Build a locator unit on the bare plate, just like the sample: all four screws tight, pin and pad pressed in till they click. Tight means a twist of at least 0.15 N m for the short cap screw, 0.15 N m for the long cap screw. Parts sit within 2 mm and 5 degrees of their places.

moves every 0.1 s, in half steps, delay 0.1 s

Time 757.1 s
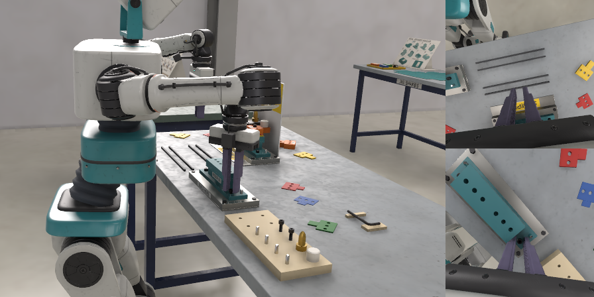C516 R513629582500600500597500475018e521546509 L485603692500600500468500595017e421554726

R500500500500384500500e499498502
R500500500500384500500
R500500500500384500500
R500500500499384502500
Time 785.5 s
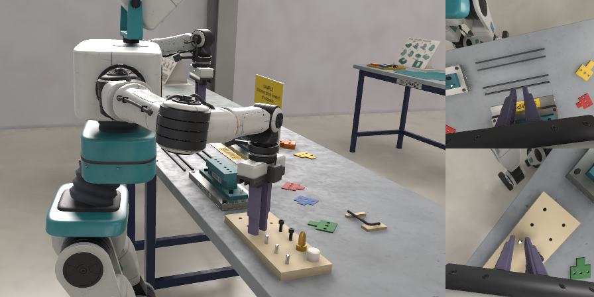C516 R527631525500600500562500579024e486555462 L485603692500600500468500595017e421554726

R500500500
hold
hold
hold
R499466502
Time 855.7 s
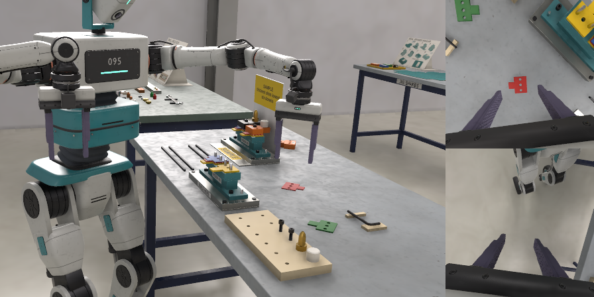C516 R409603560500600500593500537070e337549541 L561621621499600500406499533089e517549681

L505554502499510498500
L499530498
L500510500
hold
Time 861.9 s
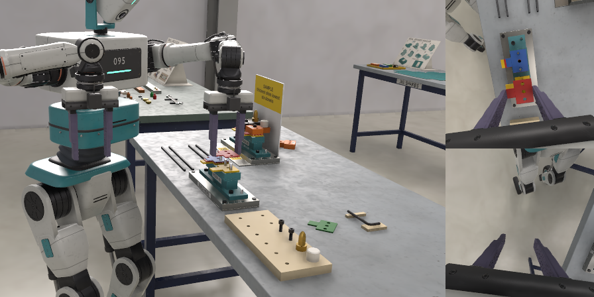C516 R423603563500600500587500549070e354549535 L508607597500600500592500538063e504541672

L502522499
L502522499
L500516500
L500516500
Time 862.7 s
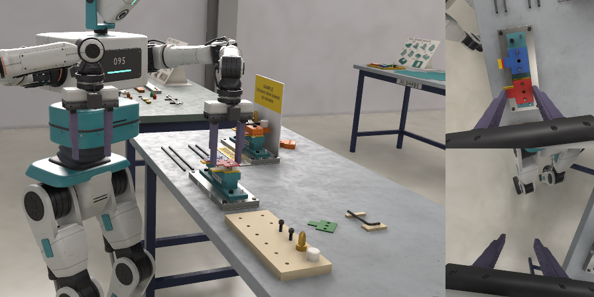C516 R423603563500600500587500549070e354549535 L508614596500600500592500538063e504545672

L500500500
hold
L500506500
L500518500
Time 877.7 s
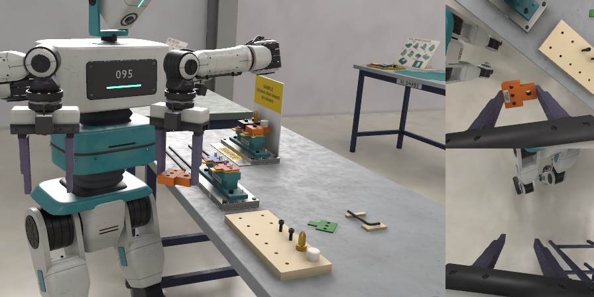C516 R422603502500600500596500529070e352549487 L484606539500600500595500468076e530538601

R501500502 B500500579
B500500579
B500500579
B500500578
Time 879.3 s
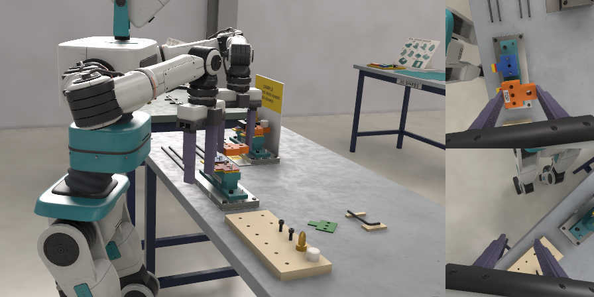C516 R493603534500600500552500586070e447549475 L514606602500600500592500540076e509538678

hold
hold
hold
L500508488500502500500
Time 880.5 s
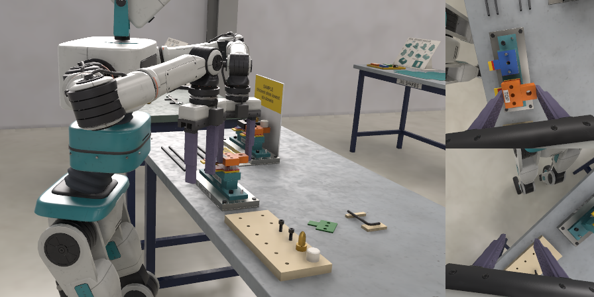C516 R493603533500600500552500586070e447549475 L514612599501600500593500538076e510541674

L500508500
L500518500
L498514500
hold
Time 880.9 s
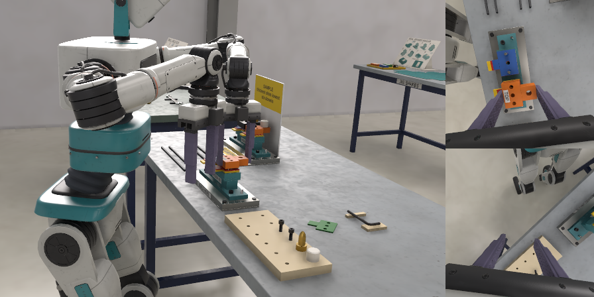C516 R493603533500600500552500586070e447549475 L514615599500600500593500538076e510542674

hold
L500502500500500500511
hold
hold
hold
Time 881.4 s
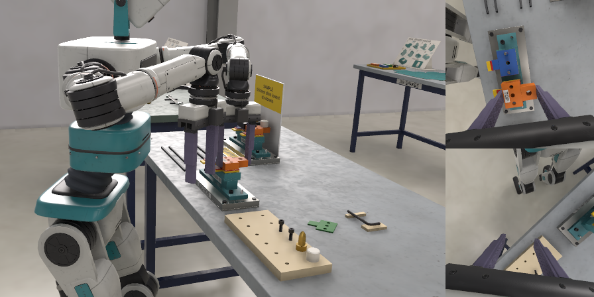C516 R493603533500600500552500586070e447549475 L514615599500600500593500538076e510542674

hold
hold
hold
hold
L500482502500498500513
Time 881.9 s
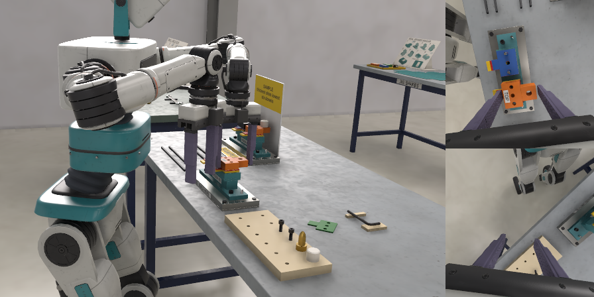C516 R493603533500600500552500586070e447549475 L514615599500600500593500538087e510543674

L499450506500496500500
L491440533500482502500
L480460580500460502500
L473484615500440500500e470480613
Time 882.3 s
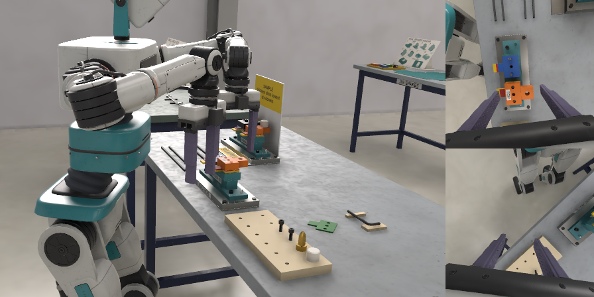C516 R493603533500600500552500586070e447549475 L512606605500600500588500548100e509538677

L472500625500430500500e458488621
L470508625502422502500e448498622
L470510623502416502500
L471510619502414502500
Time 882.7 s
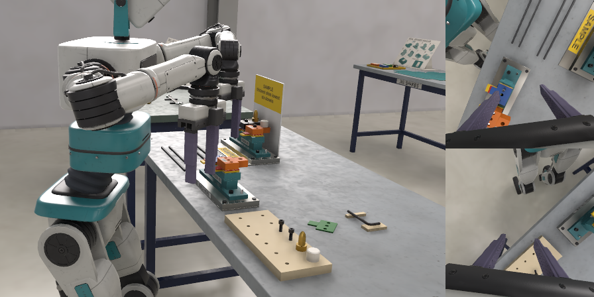C516 R493603533500600500552500586070e447549475 L506606635501600499541501591100e496537711

L471510615502414502500
L474508609502412502500
L477508604502412502500
L477510602502412502500e403526569
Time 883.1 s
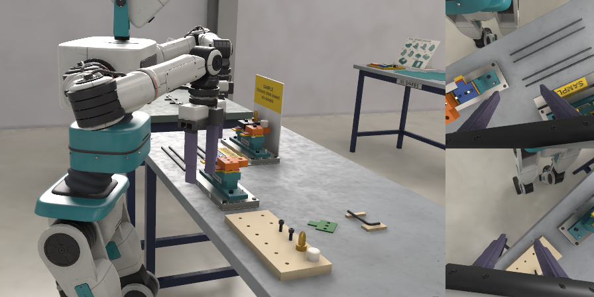C516 R493603533500600500552500586070e447549475 L500608660500600499475501597100e477542732

L476510600502412502500
L476508596502414500500
L478508596502414500500
L480506594502414502500
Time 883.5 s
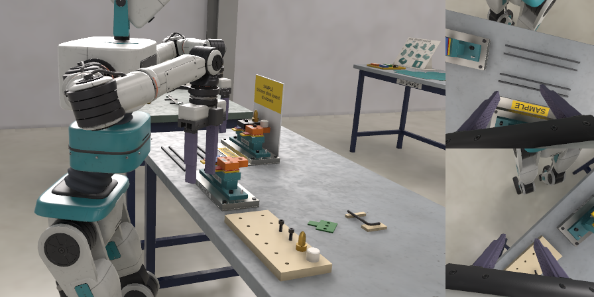C516 R493603533500600500552500586070e447549475 L495610681501600499420501560100e453551744

L479506592502412502500
L479508592504412503500
L479508592502414502500
L481508590502414500500e420538497
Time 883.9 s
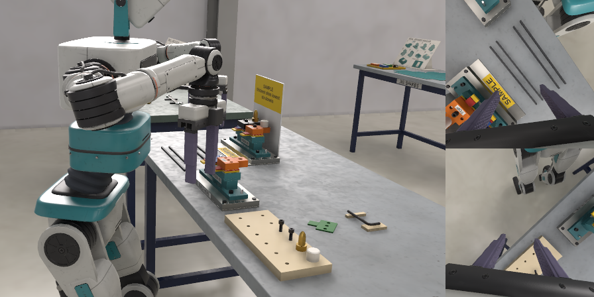C516 R493603533500600500552500586070e447549475 L490611702500600499400500496100e432560746

L479506590502414500500e433536490
L479506590502414500500e435512489
L479508592502414500500e439488487
L479508592502414502500e443478490
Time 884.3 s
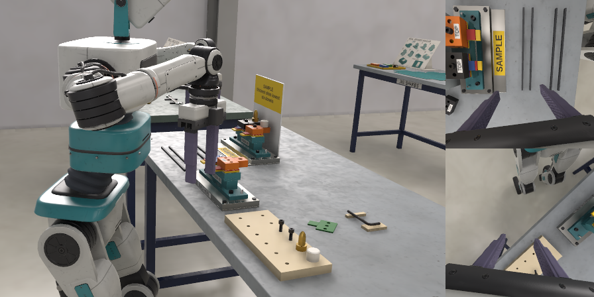C516 R493603533500600500552500586070e447549475 L486613722500600499424499435100e416563744

L481506592502414500500
L487506593502414500500
L498508597502414500500e492498497
L521510590502414500500e521496507
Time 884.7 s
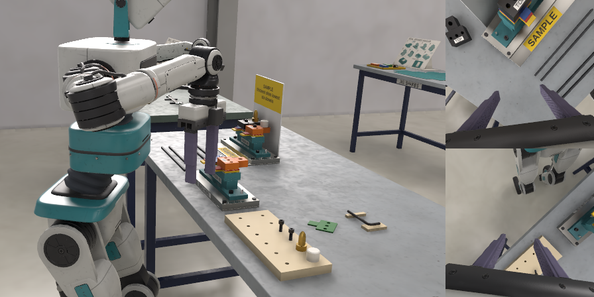C516 R493603533500600500552500586070e447549475 L483614743500600499482499402100e409561743

L554512576502414500500e552490516
L581510556502414500500e580488520
L602508535504414501500e599484516
L614510520504414501500
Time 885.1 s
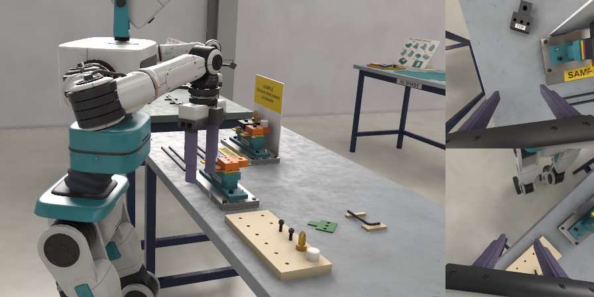C516 R493603533500600500552500586070e447549475 L499617756499600499548499412100e426558746

L625510516502416498500
L628512512502418498500
L630510513502424500500
L622514511502434500500
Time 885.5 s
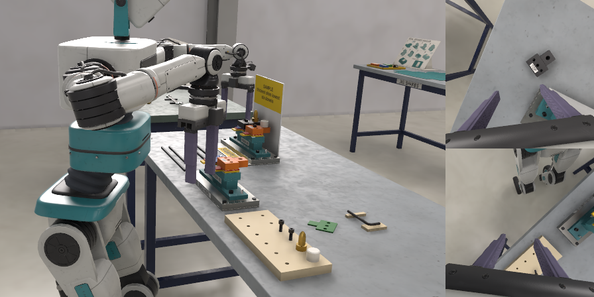C516 R493603533500600500552500586070e447549475 L526619760499600499591500458100e454554744

L608520507502446498500
L582528506505462497500
L550536503504478499500
L524532501502490498500
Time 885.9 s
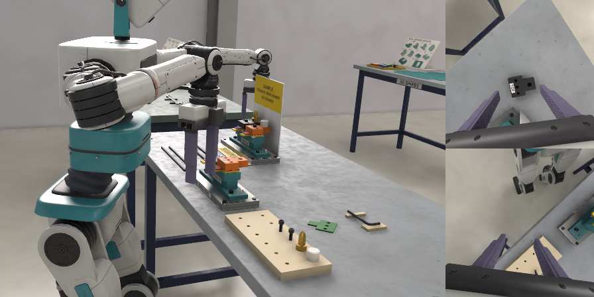C516 R493603533500600500552500586070e447549475 L544625762499600499599501489100e474555735

L510516499
hold
hold
L502500500500500500500
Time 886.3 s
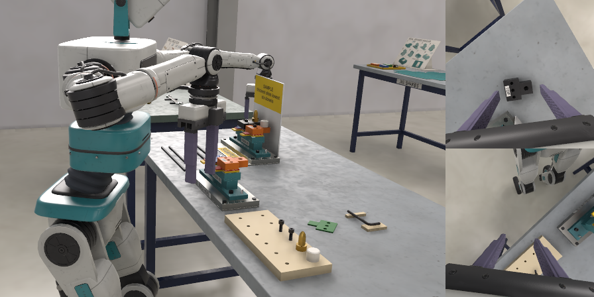C516 R493603533500600500552500586070e447549475 L545627762500600500600500491100e475556735

hold
hold
L496522497
L492544497
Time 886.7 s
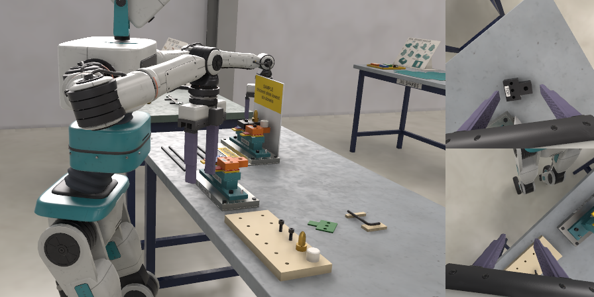C516 R493603533500600500552500586070e447549475 L545629762500600500600500491100e475557735

L494546499500498500500
L500534500
L500518498
L500506500
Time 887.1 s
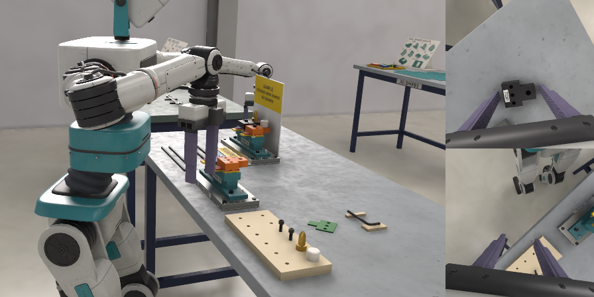C516 R493603533500600500552500586070e447549475 L544637761500600500600500491100e475559735

hold
L500500500500500500460
L500500500500500500460
L500500500500500500460
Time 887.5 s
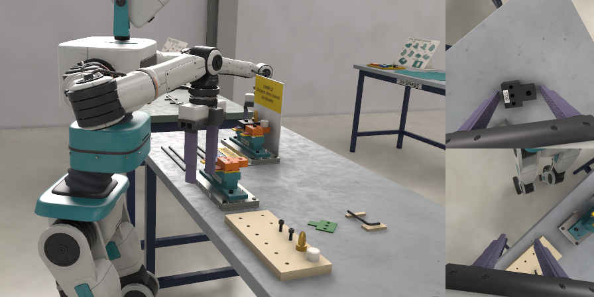C516 R493603533500600500552500586070e447549475 L544637761500600500600500492090e475560735

L500500500500500500460
L500500500500500500490
L500500500500500500490
L500500500500500500490
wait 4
L486474498500510500500e478480515
L466448495500522500500
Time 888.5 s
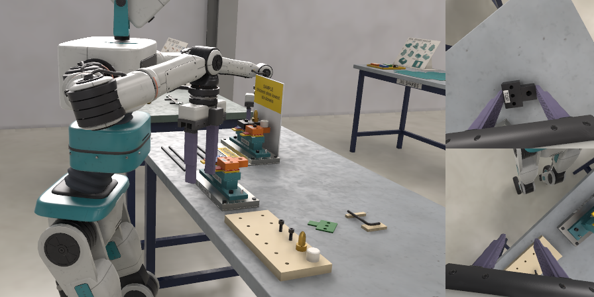C516 R493603533500600500552500586070e447549475 L543637761499600500600501490076e473558736

L433446490500540500500
L401458486498558500500
L385470485498570500500
L381476485498580502500
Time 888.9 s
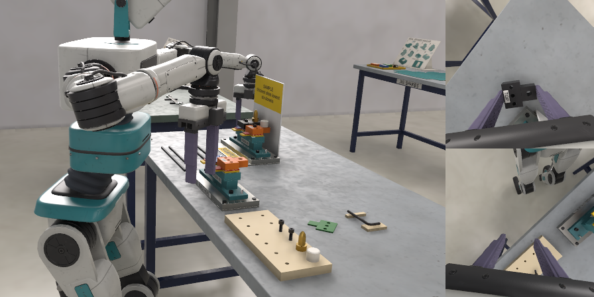C516 R493603533500600500552500586070e447549475 L527627760500600501590500456076e449556745

L385480483498584502500
L391480484498584502500
L397482485500584502500
L406482480500586502500
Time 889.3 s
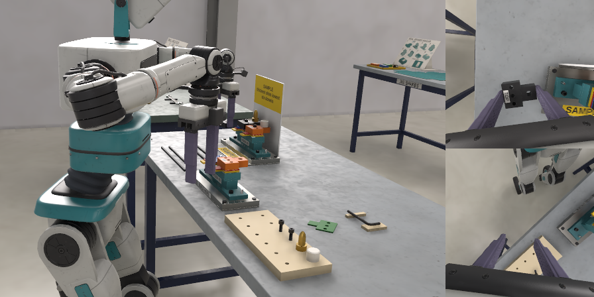C516 R493603533500600500552500586070e447549475 L501623756500600500545500411076e424558746

L416482466498586502500
L428480449498584502500e432506482
L453480433500584502500e458512486
L477482422500586502500
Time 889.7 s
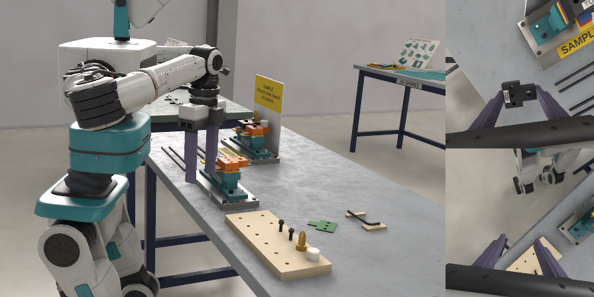C516 R493603533500600500552500586070e447549475 L484620748500600500482500402076e408559742

L498484419500586502500
L510484417498584502500
L516484417498584500500e535502509
L518486420498584500500e539504512
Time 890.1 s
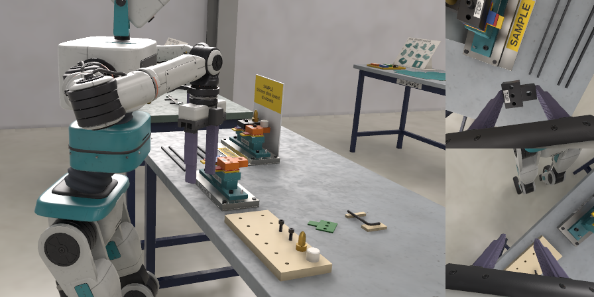C516 R493603533500600500552500586070e447549475 L484617729500600500425500434076e412559743

L518486420500584500500e547498513
L518486420500584500500e557494512
L518486420498584500500e559494511
L516486419498584500500
